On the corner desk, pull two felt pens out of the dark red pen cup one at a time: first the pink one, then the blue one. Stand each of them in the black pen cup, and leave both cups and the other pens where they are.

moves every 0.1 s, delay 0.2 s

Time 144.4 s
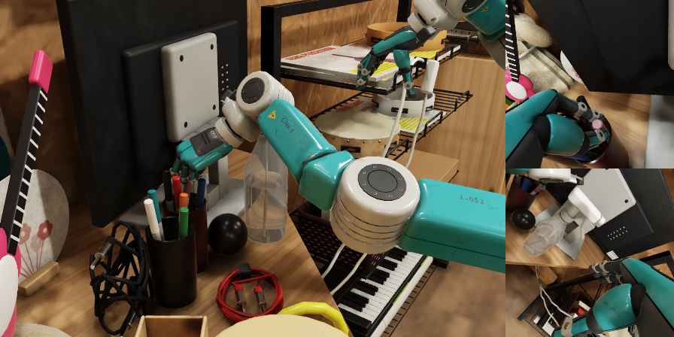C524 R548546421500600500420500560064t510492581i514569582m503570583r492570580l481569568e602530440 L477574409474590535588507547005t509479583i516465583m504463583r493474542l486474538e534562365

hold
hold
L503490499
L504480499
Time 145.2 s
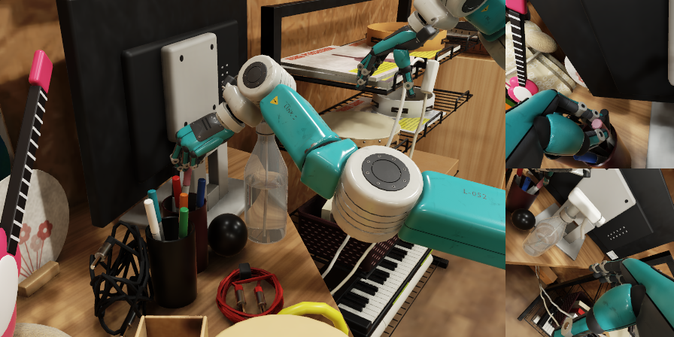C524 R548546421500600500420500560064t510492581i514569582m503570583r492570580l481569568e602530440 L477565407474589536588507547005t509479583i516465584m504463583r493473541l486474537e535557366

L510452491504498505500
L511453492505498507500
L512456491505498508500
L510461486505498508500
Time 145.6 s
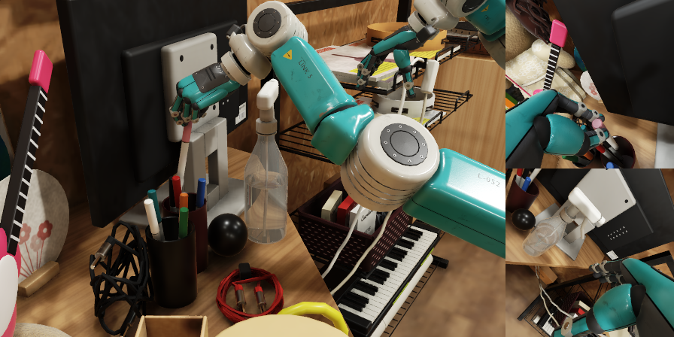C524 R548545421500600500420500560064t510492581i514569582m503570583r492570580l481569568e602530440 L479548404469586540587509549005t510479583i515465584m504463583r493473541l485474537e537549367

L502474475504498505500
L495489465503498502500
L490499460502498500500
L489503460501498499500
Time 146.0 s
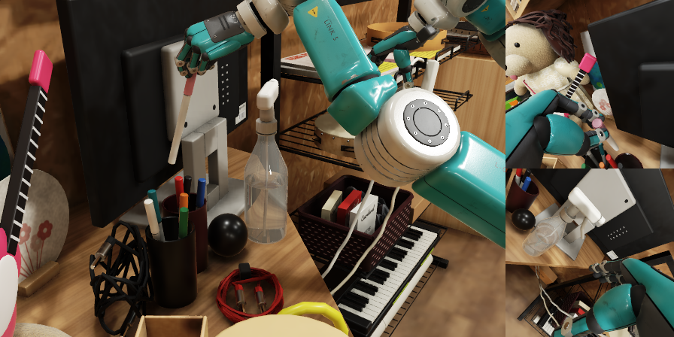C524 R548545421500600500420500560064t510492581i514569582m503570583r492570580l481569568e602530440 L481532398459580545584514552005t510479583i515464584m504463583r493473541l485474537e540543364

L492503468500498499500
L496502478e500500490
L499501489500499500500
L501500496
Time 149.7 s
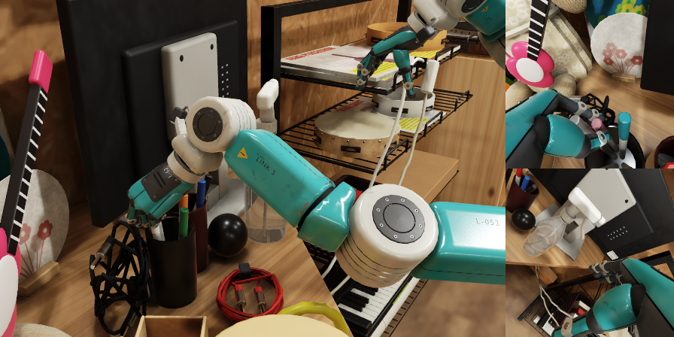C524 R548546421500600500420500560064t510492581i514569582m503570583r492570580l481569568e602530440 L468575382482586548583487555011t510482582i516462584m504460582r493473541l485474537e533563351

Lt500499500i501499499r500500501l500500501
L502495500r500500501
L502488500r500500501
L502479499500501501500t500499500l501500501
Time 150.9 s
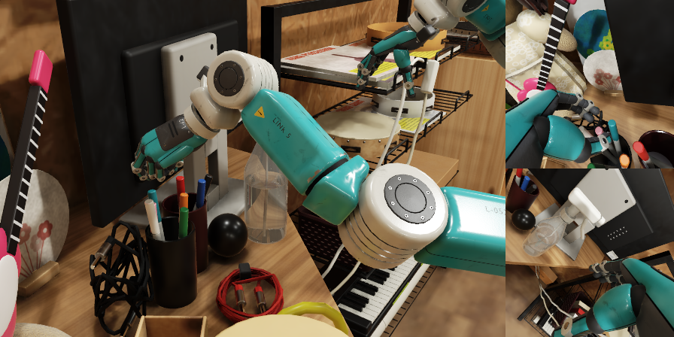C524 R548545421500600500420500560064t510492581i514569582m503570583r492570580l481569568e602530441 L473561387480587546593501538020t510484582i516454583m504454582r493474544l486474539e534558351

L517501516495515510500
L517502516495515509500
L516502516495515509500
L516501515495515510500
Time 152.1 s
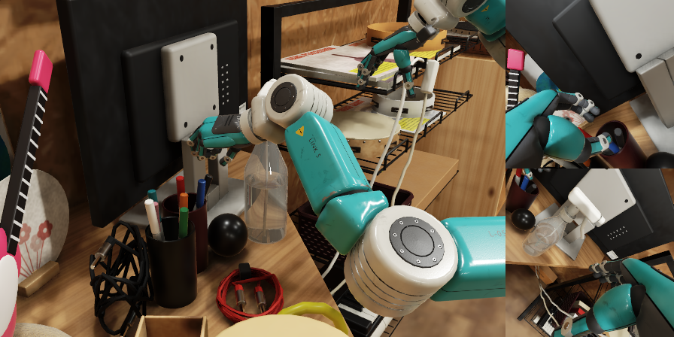C524 R548546421500600500420500560064t510492581i514569582m503570583r492570580l481569568e602530441 L486564402475587542593534486020t510484582i516454583m504454582r493474544l486474539e535565343

L503508510500497503500
L501514509499497503500
L498517505
L496516501
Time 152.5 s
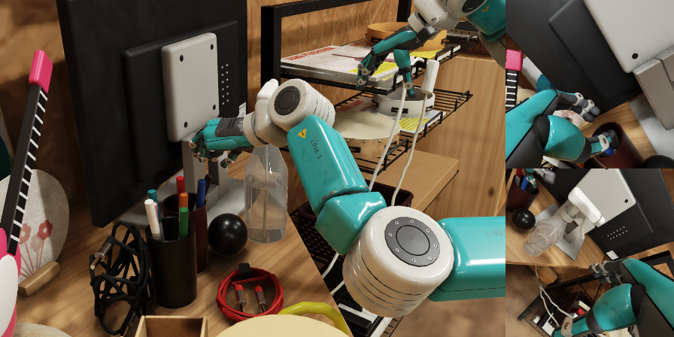C524 R548546421500600500420500560064t510492581i514569582m503570583r492570580l481569568e602530441 L487566405471587541593536489020t510484582i516454583m504454582r493474544l486474539e534566344

L496513498
L497511498
L497508498
L499504499
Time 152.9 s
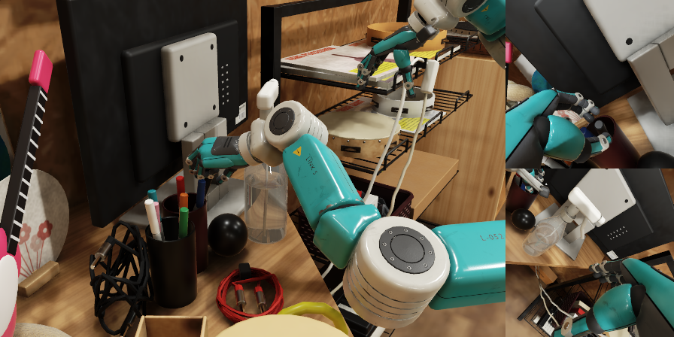C524 R548546421500600500420500560064t510492581i514569582m503570583r492570580l481569568e602530441 L485573405470587541592537489020t510484582i516454583m504454582r493474544l486474539e534569344

hold
hold
Lt500496500i500504500m500504500
hold
Lt500496500i500504500m500504500
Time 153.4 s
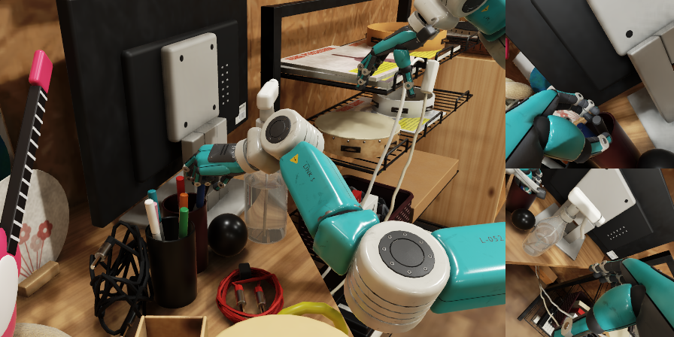C524 R548546421500600500420500560064t510492581i514569582m503570583r492570580l481569568e602530441 L484574405470587540592537489020t510484582i516454583m504454582r493474544l486474539e534570343

Lt500496500i500504500m500504500
Lt500496500i500504500m500504500
Lt500496500i500505500m500504500
Lt500496500i500505500m500505500
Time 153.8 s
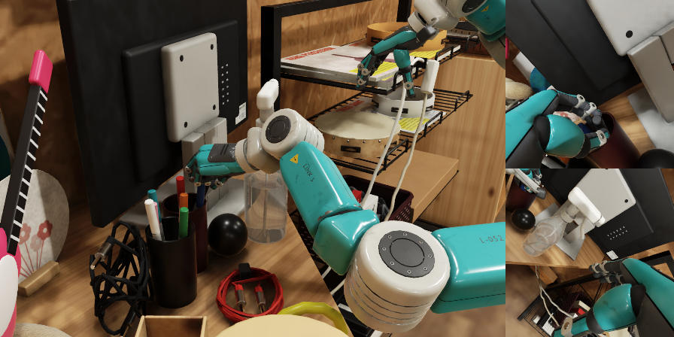C524 R548546421500600500420500560064t510492581i514569582m503570583r492570580l481569568e602530441 L484574405470587540592537489008t510478582i516460583m504460582r493474544l486474539e534570343

Lt500501500i499500500m500505500
Lm500505500
Lt501493498i499504499m500501499r500500499
L502500500t501491498r500500498l500500499
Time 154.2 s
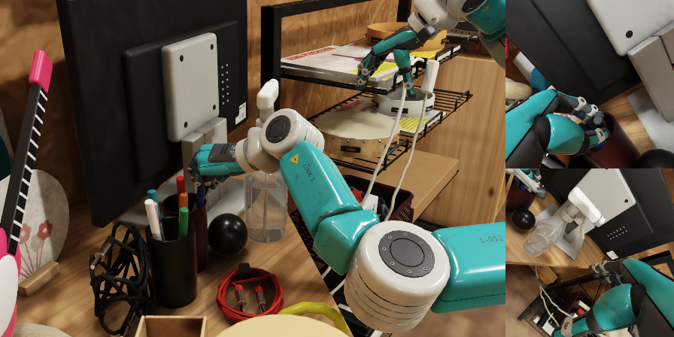C524 R548546421500600500420500560064t510492581i514569582m503570583r492570580l481569568e602530441 L484574405470587540592537489006t510479583i516461583m504464583r493474544l486474539e534569343

hold
Lt501494498m500503498r500500498l500500498
L501499500t501496499i499505498
Lr500499499
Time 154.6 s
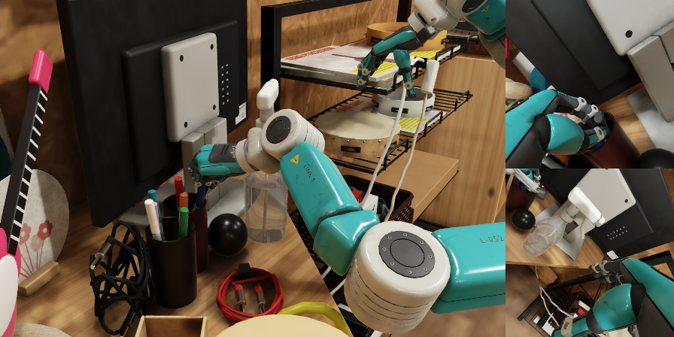C524 R548546421500600500420500560064t510492581i514569582m503570583r492570580l481569568e602530441 L484574405470587540592537489004t510476582i516462584m504463583r493474542l486474538e534570343

hold
L500497500500500499500
L497494501499501496500
L493490502499501491500
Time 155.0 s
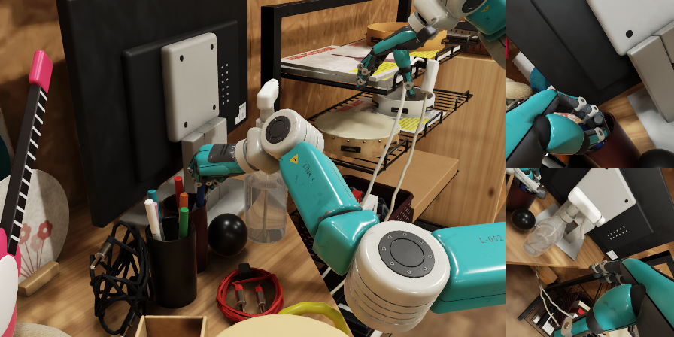C524 R548546421500600500420500560064t510492581i514569582m503570583r492570580l481569568e602530441 L484574405471587540592536489004t509477582i516463583m504464582r493473541l486474537e534570343

L490487502500500487500t502494499m500501500
L489487502501497486500
L490491502501492487500
L492494502501490489500
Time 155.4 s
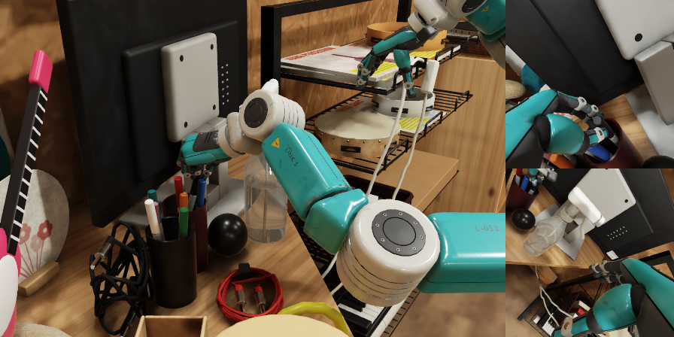C524 R548546421500600500420500560064t510492581i514569582m503570583r492570580l481569568e602530441 L480571405483590540597523489003t509477583i516463583m504464582r493473541l486474537e533566348

L495496501501491492500
L498498501501494496500
hold
hold
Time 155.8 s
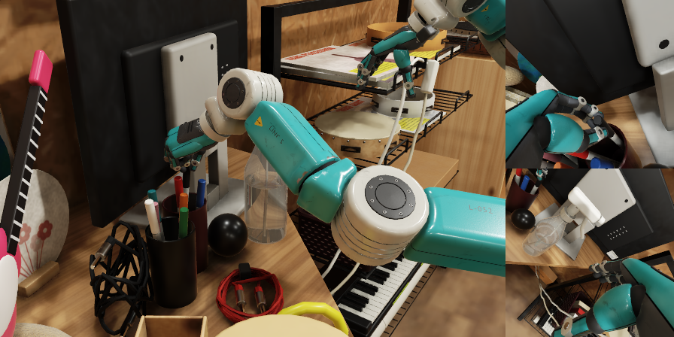C524 R548546421500600500420500560064t510492581i514569582m503570583r492570580l481569568e602530441 L477568406492591540600509501003t510477583i516462583m504464583r493473541l486474537e533562358

L502499499t503494498
L502499499500500500500
hold
hold
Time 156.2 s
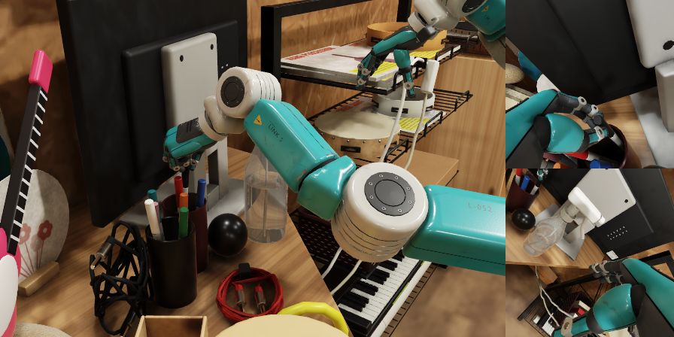C524 R548546421500600500420500560064t510492581i514569582m503570583r492570580l481569568e602530441 L476568406492591540600508502003t510476583i516462583m504464582r493473541l486474537e533561359

hold
hold
hold
L503499500
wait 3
L502500501499498500500
L502500502497495499500m499500500
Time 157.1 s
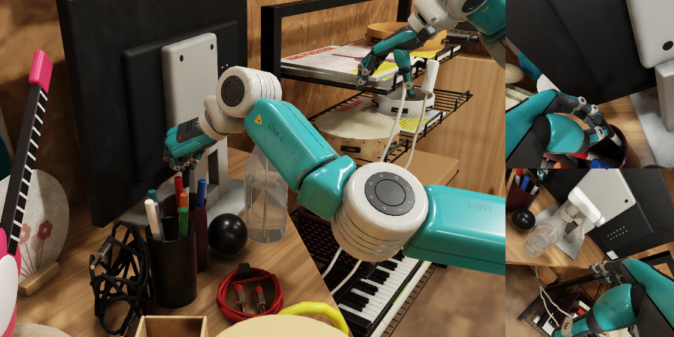C524 R548546421500600500420500560064t510492581i514569582m503570583r492570580l481569568e602530441 L476568406492591540600508502003t510476582i516462583m504464582r493473541l486474537e533561359

L502501504495491499500
L502502504493489499500
L502502504494489499500t502495498m500501499
L502503503495491499500
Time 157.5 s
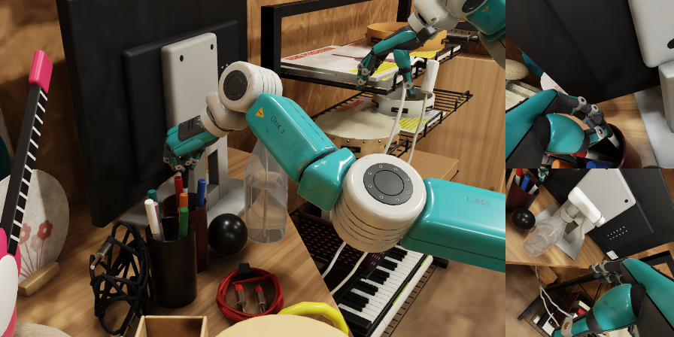C524 R548546421500600500420500560064t510492581i514569582m503570583r492570580l481569568e602530441 L476569407489593534599507511003t511476582i517462583m504464582r493473541l486474537e534560362

L502505501497495499500
L503507499
L503505499
hold
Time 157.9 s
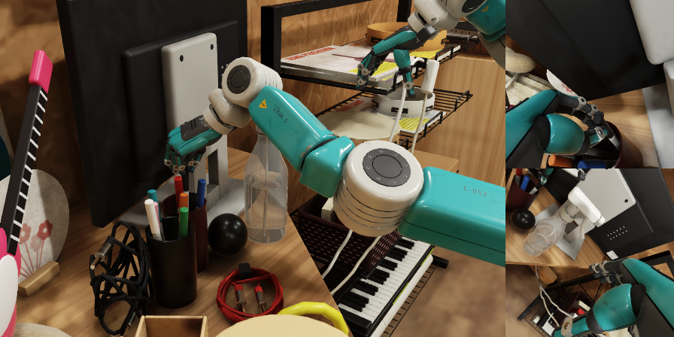C524 R548546421500600500420500560064t510492581i514569582m503570583r492570580l481569568e602530441 L476571408488595527598507520003t511476582i517462583m504465582r493473541l486474537e535559367

hold
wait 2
Lt501498499i499503499
Lt500499500i500501500
Lt500502500i500498500m500498500
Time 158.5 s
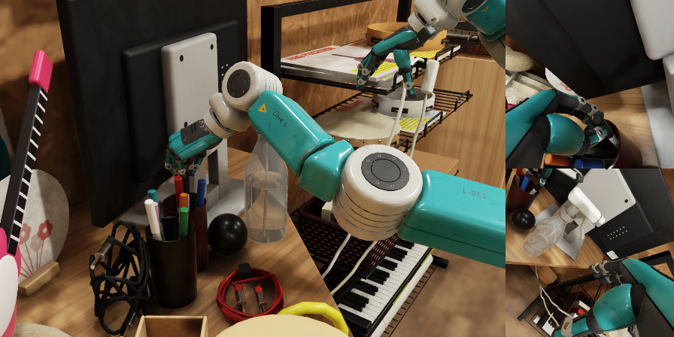C524 R548546421500600500420500560064t510492581i514569582m503570583r492570580l481569568e602530441 L476572408488595527598507520003t511476582i516462583m504465582r493473541l486474537e534559367

Lt500504500i500496500m500495500
Lt500508500i500491500m500491501r500500501l500500501
Lt500505500i499493500m500492501
Li499497500r500500501
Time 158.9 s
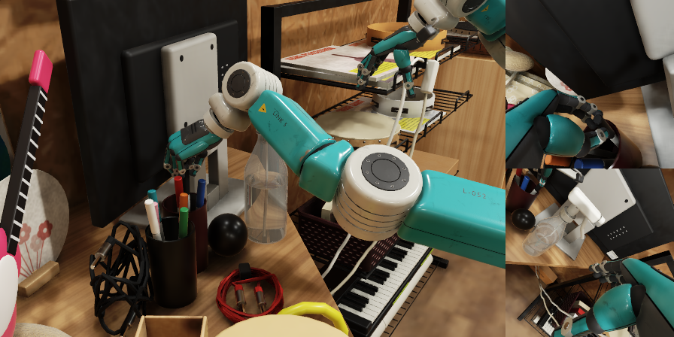C524 R548546421500600500420500560064t510492581i514569582m503570583r492570580l481569568e602530441 L476572408488595527598507520012t510481582i517457583m504460582r493473541l486474537e534559367

Lm500497500r500500501l500500501
Lr500500501
Lr500500501
L503496500
L503488501
L505482499500499500500l501500501
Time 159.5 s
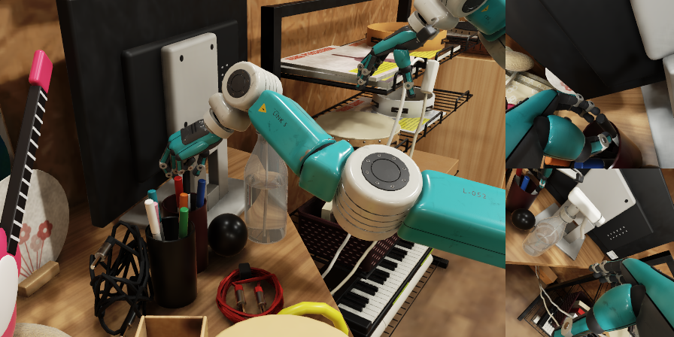C524 R548546421500600500420500560064t510492581i514569582m503570583r492570580l481569568e602530441 L476572408488595527598507520020t510484582i516454583m504454582r493473543l486474539e534559367

L509480494501497501500
L512484490502493502500e499494490
L513490488504488503500
L513496489506484503500
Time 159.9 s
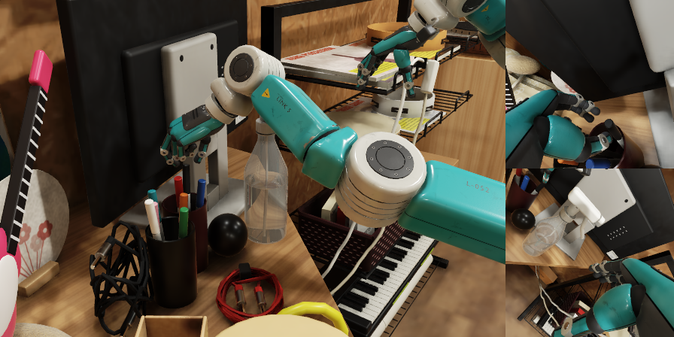C524 R548546421500600500420500560064t510492581i514569582m503570583r492570580l481569568e602530441 L478565407486595528597507523020t510484582i516454583m504454582r493473543l486474539e535556366

L512500490507483503500
L511501491506482504500
L511501492506482504500
L511501492506482504500
